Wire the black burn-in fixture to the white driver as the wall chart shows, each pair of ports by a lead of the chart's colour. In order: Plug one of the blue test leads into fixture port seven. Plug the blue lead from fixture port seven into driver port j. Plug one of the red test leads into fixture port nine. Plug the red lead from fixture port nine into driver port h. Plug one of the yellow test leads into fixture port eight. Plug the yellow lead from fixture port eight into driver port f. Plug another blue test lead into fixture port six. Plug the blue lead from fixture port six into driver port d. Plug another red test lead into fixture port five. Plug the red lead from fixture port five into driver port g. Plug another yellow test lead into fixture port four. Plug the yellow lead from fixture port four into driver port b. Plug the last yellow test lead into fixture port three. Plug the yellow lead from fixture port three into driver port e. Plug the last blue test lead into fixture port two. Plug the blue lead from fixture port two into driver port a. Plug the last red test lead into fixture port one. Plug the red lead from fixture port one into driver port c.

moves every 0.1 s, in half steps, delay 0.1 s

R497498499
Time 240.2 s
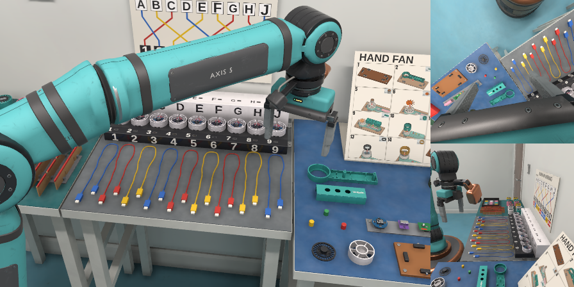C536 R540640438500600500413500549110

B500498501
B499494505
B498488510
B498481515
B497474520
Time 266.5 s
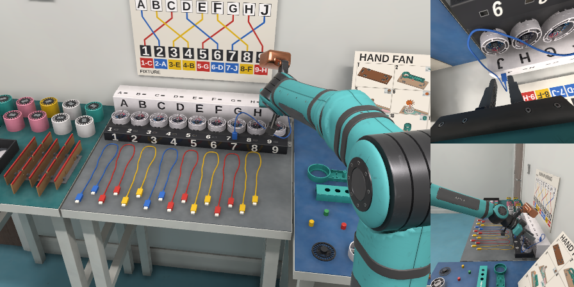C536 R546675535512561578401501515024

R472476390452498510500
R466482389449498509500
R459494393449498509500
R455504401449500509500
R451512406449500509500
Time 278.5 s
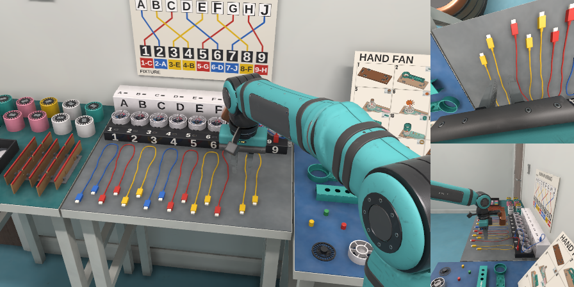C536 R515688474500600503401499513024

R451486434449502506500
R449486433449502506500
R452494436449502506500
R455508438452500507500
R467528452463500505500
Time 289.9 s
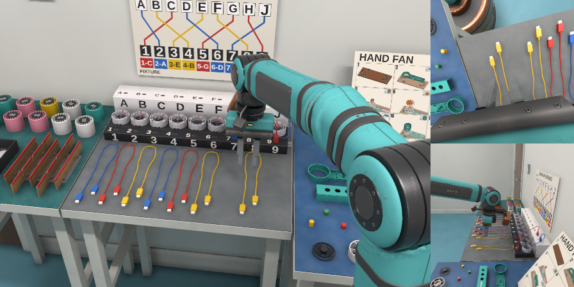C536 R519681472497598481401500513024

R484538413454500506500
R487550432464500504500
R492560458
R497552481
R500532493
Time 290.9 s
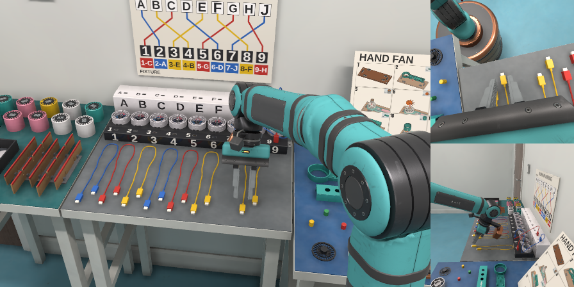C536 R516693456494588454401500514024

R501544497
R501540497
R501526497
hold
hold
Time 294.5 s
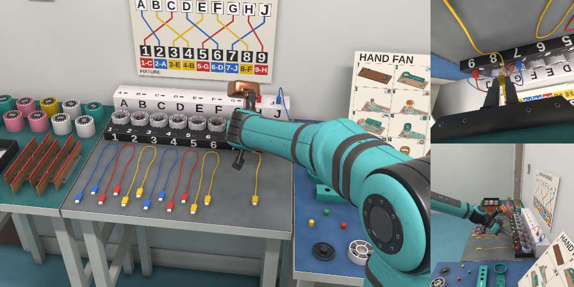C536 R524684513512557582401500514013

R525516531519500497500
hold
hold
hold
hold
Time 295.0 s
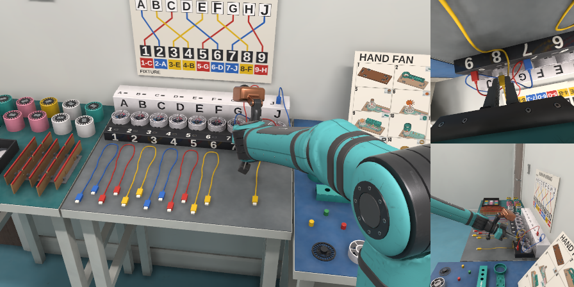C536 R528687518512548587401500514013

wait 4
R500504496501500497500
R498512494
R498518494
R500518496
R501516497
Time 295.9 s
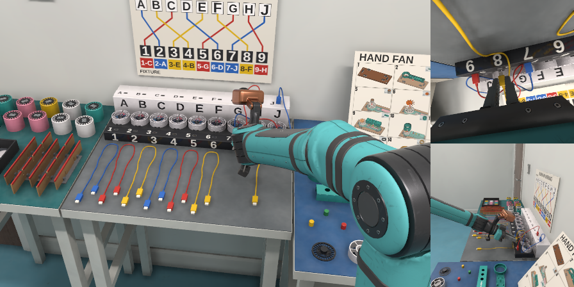C536 R528689518513547587401501514013

R502514499
R500516500
R499518498
R499526498
R500534500
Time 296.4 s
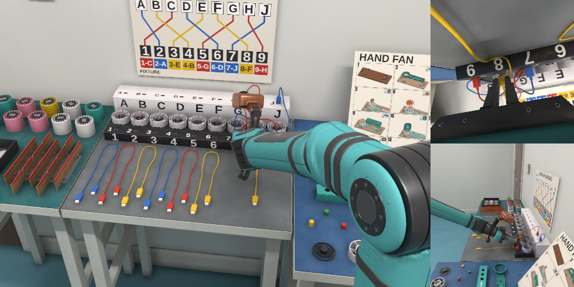C536 R528690517513546588401501514013

hold
R500534500
hold
hold
hold
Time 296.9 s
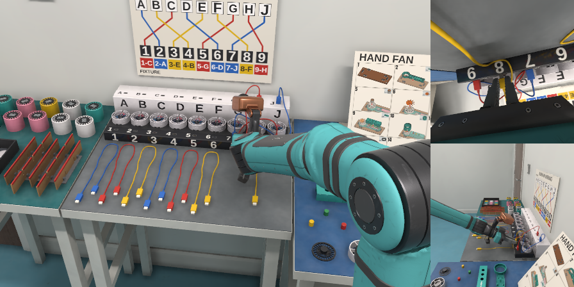C536 R528692517513544589401501514013

R500510500
R500498500
R501488502489500502500
R500482500491500501500
R500482500494500502500
hold
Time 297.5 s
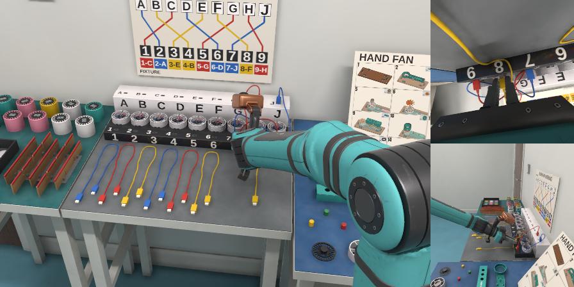C536 R528692518513549586401501514013

hold
hold
hold
R501500497493500500500
R501504497487500501500
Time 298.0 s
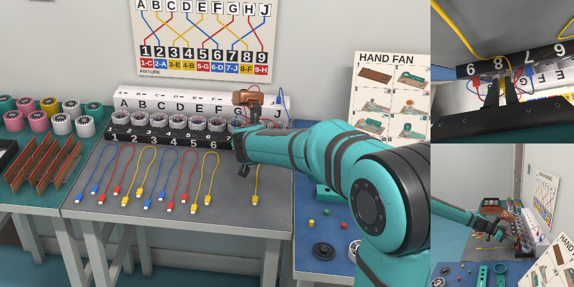C536 R528690518513550586401501514013

R501506497
R499506498
R499508498
R499512498
R501516497
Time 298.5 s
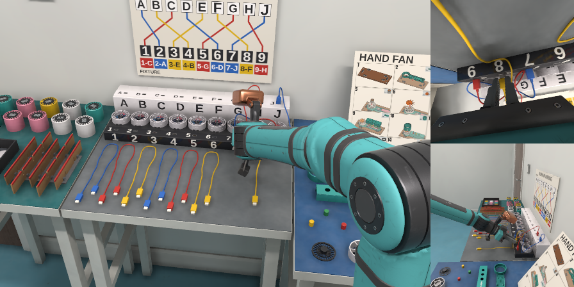C536 R528692518513555583401501514013

R501518497
R501516497
hold
hold
hold
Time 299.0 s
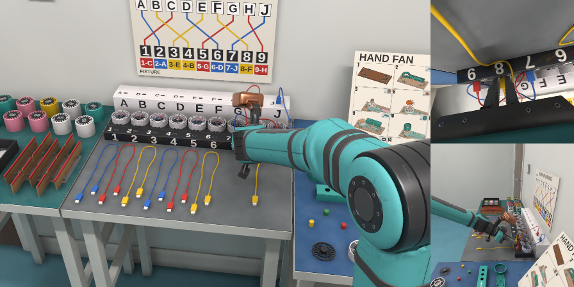C536 R528693518513553584401501514013

R501520497
R502526499
R502528499
hold
hold
hold
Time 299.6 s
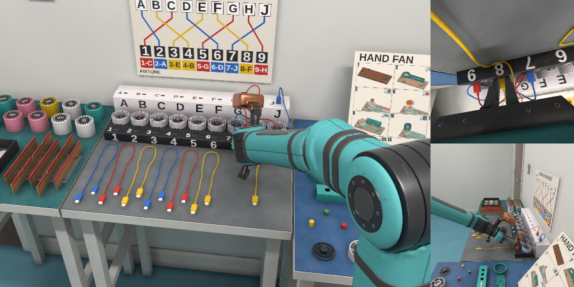C536 R528693518512552584401500514013

hold
R502512499
R502502499493500500511
R502500499
hold
hold
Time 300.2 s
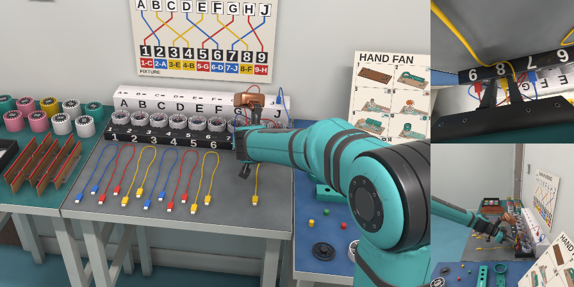C536 R528693518513554583401501515023

hold
R499496498504500500500
R498494501511500498500
R498492501515500497500
R500490500518498498500
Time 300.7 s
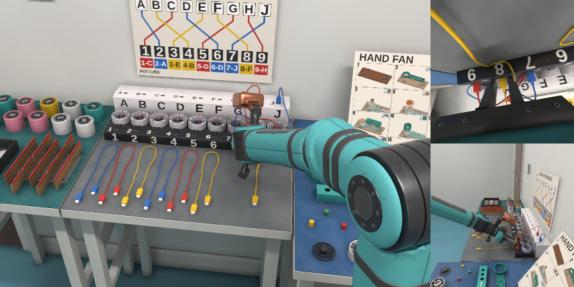C536 R528693518513552584401501515024

R500488500518498498500
R500488500518498498500
R499490498513500499500
hold
hold
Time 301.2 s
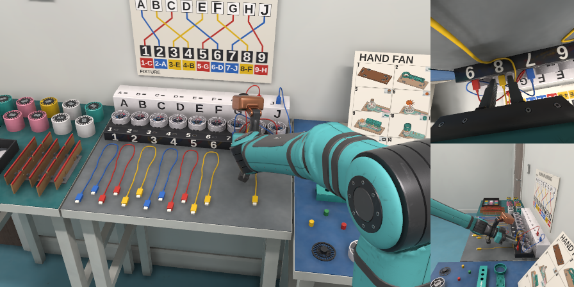C536 R528691518513543589401501514024

R499496498501500502476
hold
hold
hold
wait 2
R502504499493500500500
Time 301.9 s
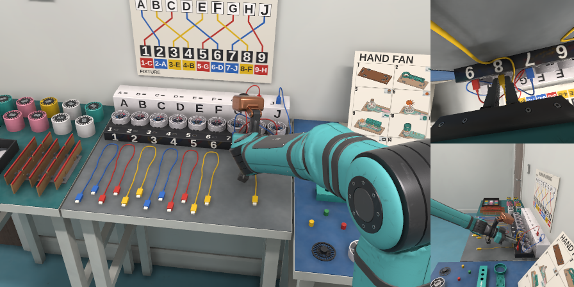C536 R528691518513543590401500514013

R501510502488500500500
R500518500488500500500
R500524500
R500526500
hold
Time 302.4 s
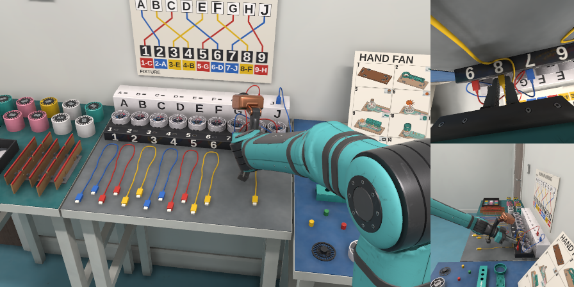C536 R528692518513546588401500514013

hold
hold
R500508500
R500496500
R502494499
hold
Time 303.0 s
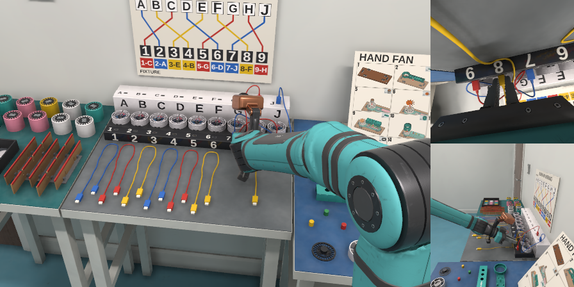C536 R528692518513546588401501514013

hold
hold
hold
R499494498500500500511
hold
hold
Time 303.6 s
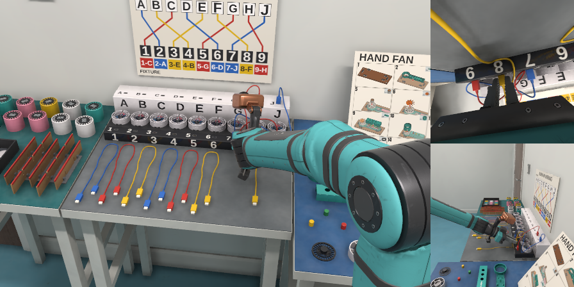C536 R528692518513548587401501514013

hold
hold
hold
R500496488496500500500
R497490466487500501500
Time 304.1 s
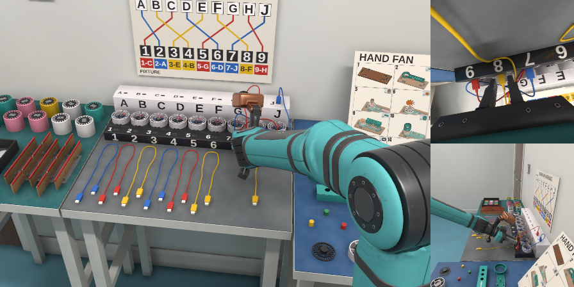C536 R528691518513548587401501514024

R496484450476500504500
R493484441470500505500
R492486443466500506500
R490494444459500507500
R493496445455500508500
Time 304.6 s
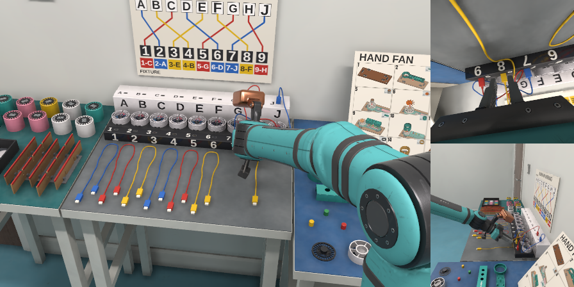C536 R527690511512560579401501514024

R494498442452500510500
R494498442449498509500
R493498441449498509500
R493496441449498509500
R493496441449500509500
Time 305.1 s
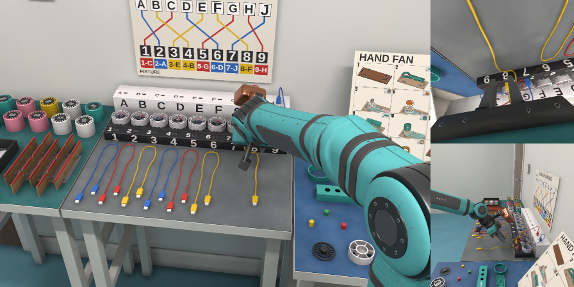C536 R527689500509582557401501514024

R493496441449500509500
R493494441449500509500
R494494439449500509500
R495492441449500509500
R497492440451500508500
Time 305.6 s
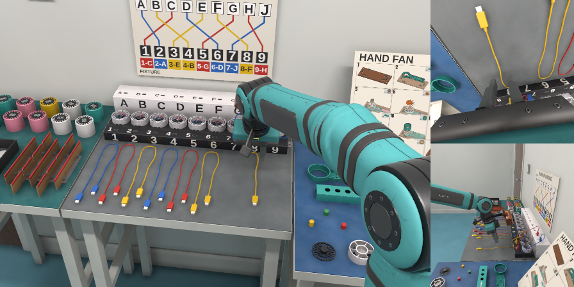C536 R526689489504596527401500514024

R497490440451500508500
R497490440449500506500
R497490440448500508500
R495490441448500508500
R497486440448502508500
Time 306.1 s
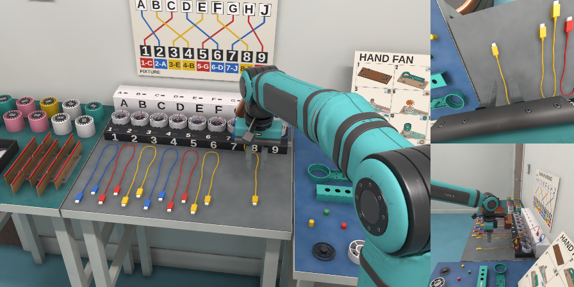C536 R525688478499600494401500513024

R497488440449502506500
R498498444452502507500
R498512449456500505500
R498532461467500504500
R499548477479500501500
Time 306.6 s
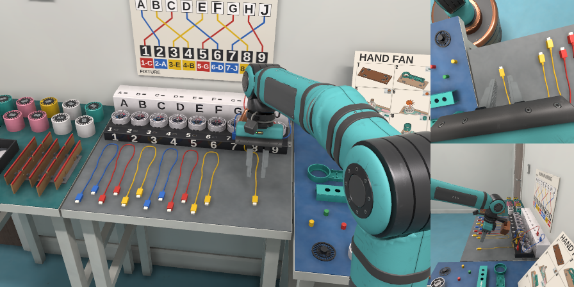C536 R524686467494592462401499514024

R500542488
hold
hold
R501502497
hold
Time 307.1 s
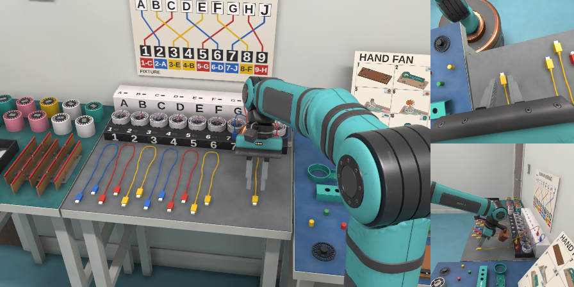C536 R524693464494588454401500514024

hold
R501516497
R501534497
R501544497
R499540498
R501524497
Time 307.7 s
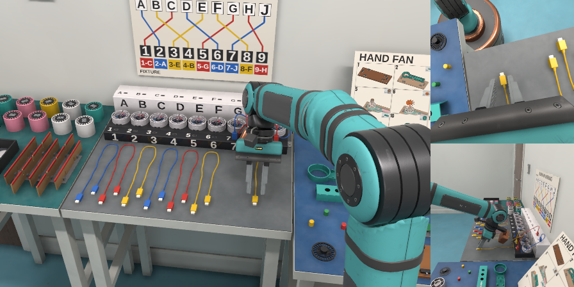C536 R524698464494588454401500514024

hold
hold
R499500498500500500476
R499498498
hold
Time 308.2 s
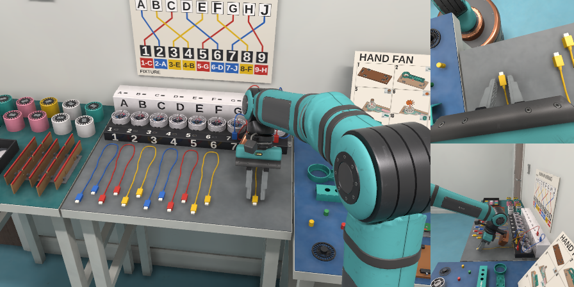C536 R524701464494588454401500514023

hold
R500494500503500501500
R501474509509500499500
R500452522519500497500
R496434538532500494500
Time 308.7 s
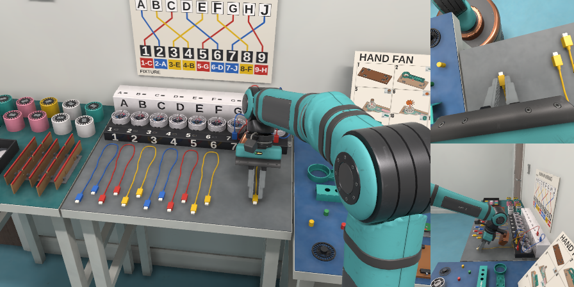C536 R524700465494589455401500514013

R490428554541500493500
R483432570548500493500
R479436578548500493500
R477440582551500494500
R475442583549500492500
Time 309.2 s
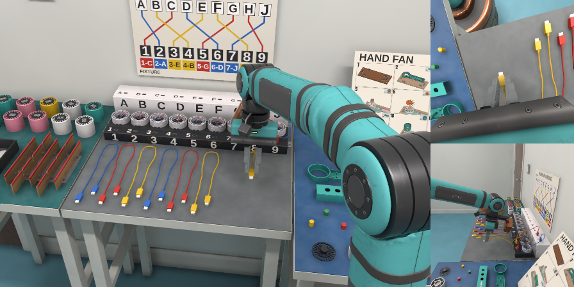C536 R522687477498598481401500514013

R473444584551500494500
R475442583549500492500
R476444585551500494500
R474444586551500491500
R475450587552500492500
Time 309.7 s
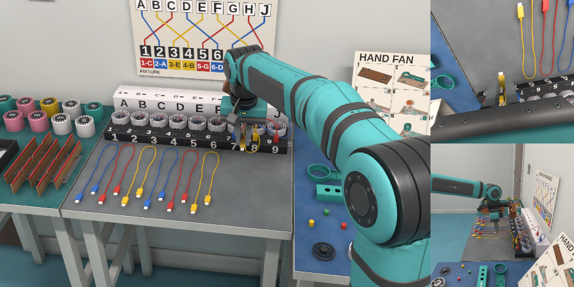C536 R517676493502599513401500514013

R476456592551500491500
R475464594551500494500
R476472599551500494500
R476480603551500494500
R477486605551500491500
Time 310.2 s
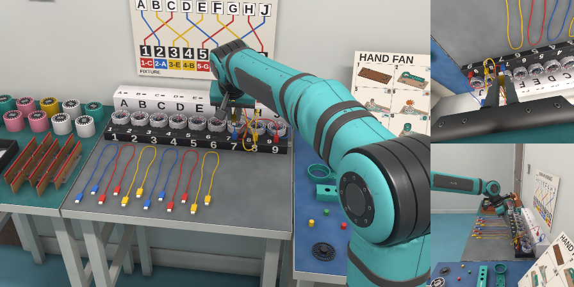C536 R512669511506589545401500514013

R477492608551500491500
R477496608551500491500
R477498608549500492500
R478502607548498493500
R480512606545498492500
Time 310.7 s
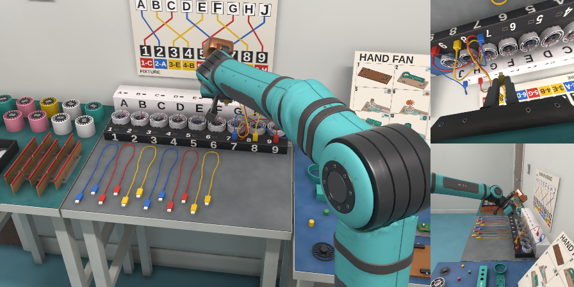C536 R507668532511569571401500515013

R482522602542498495500
R484528589534498494500
R486526574527498497500
R492516546
R496506524509500499500
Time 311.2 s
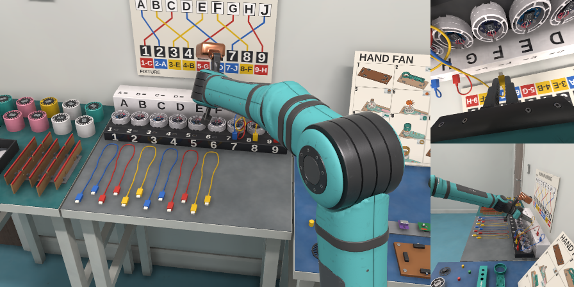C536 R503672550512550586401500514013

hold
R500498500
hold
hold
R501506497
R501512497
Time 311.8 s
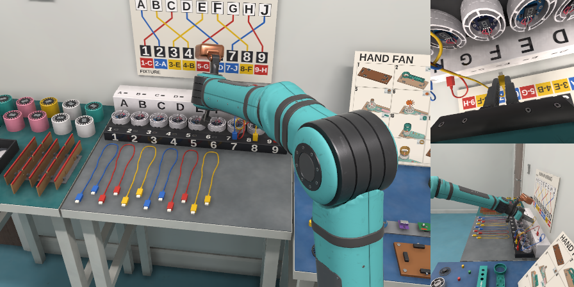C536 R503673552512548587401500514013

R501518497
R502518499
R502516499
R502514499
R501514497
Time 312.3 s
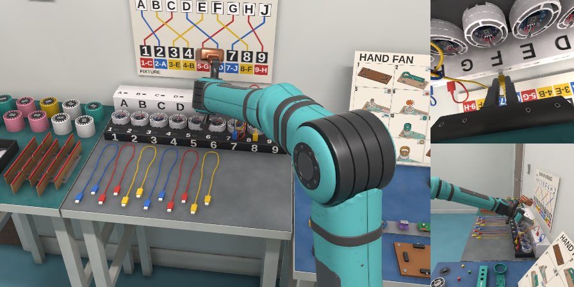C536 R503676552512548587401500514013

R501518497
R501524497
R501530497
R502526499
hold
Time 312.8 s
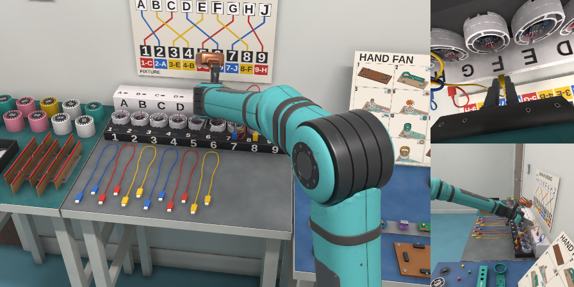C536 R503678552512546588401500514013

hold
hold
R502508499
R502496499
R502494499
hold
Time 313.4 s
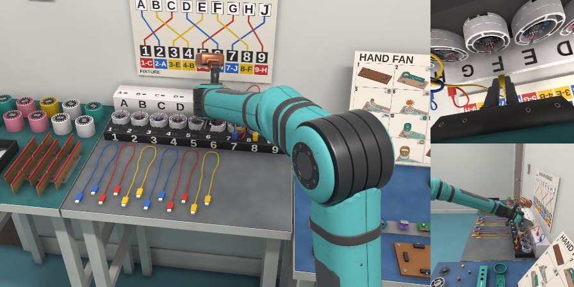C536 R503678552512546588401500514013

hold
hold
hold
hold
R501494497502500499511
hold
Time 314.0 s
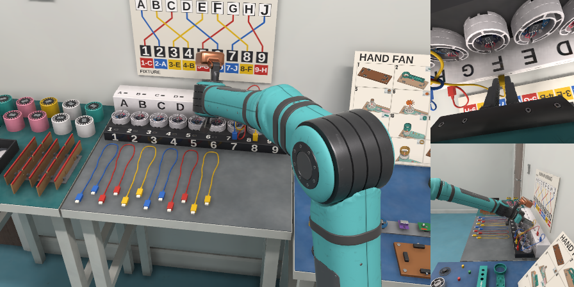C536 R503678552512548587401500514013

hold
R499498498500500500500
R499494487494500502500
R494488466485500503500
R491478439474500505500
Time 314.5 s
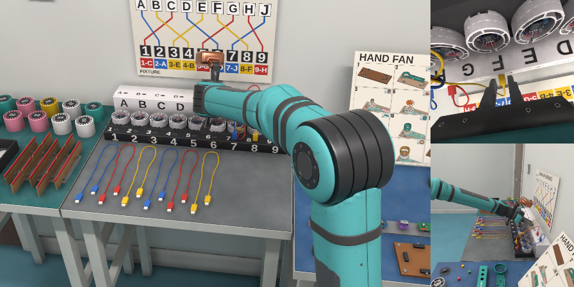C536 R503678552512548587401500514024

R486472412464500507500
R482470395455500508500
R478470385451500508500
R475476383449500509500
R467484386449500509500
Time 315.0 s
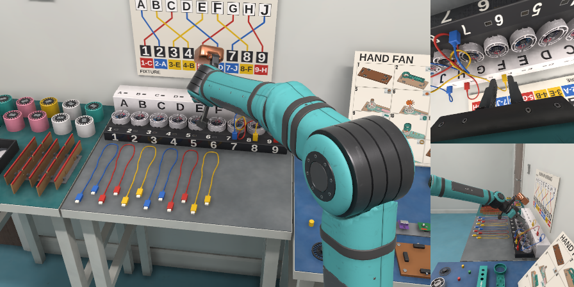C536 R501674537511566574401500514024

R461494392449500509500
R457502399448498508500
R453512404448498508500
R449520409448500508500
R445524412449500509500
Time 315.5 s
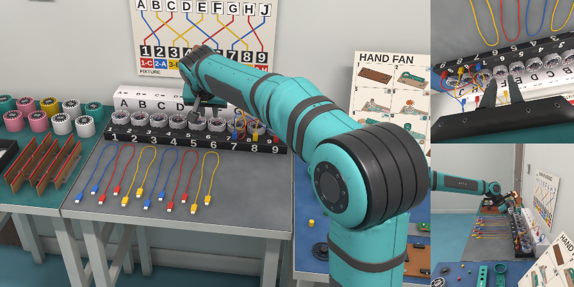C536 R494673516507588548401500514024

R445526414448500508500
R446524413448500508500
R447522415448500508500
R446522413448502508500
R446522413448502508500
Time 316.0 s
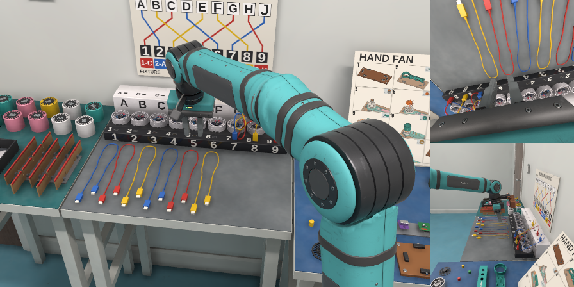C536 R484677499502599516401500513024

R445522414448502508500
R447520415449502509500
R447520415449500509500
R447520415448500508500
R449526417449500506500
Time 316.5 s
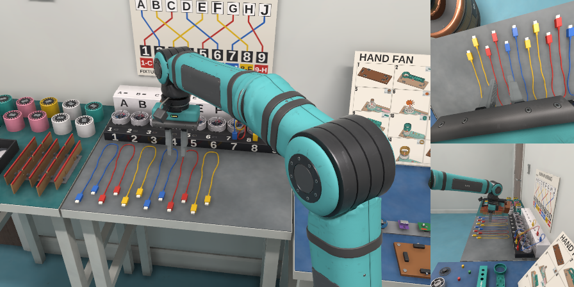C536 R474682483497598482401500514024

R453536423454502506500
R464550440463502505500
R478558462
R491552482
R498536494
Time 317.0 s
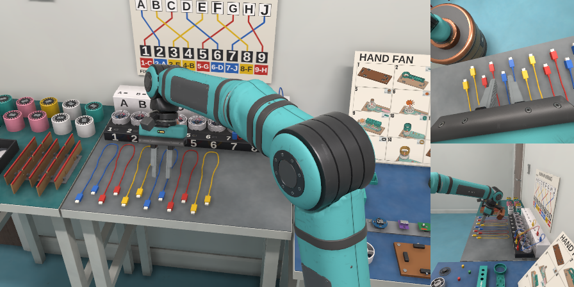C536 R465689469494589455401500514024

hold
R502504499
hold
hold
R502516499
R502534499
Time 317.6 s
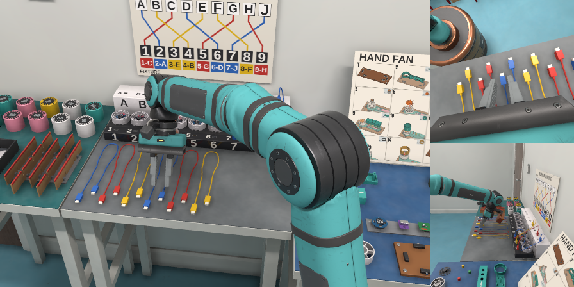C536 R465694468493588454401500514024

R502544499
R502540499
hold
R503512498
R502502499500500500500
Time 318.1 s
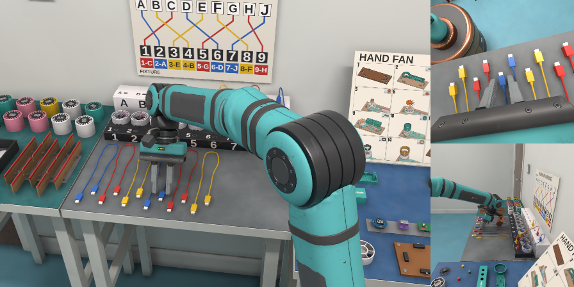C536 R465700468494588454401500514024

R502500499500500500476
hold
hold
hold
R500494500
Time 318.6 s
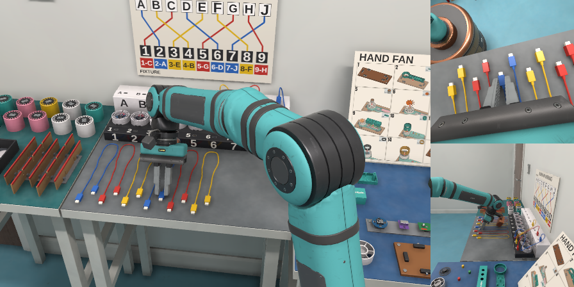C536 R465701468494588454401500514013

R502478506509500499500
R506460513519500497500
R513450525533500496500
R522450534542500495500
R528462544548500493500
R534472549549500492500
